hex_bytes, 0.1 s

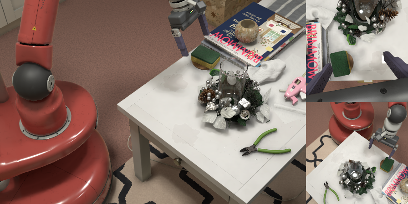R 99 974 1149, 31 92 -23, -59 0 -81, 110. Camera 1109, -2 73 68, 100 3 0

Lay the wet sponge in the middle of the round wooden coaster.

done
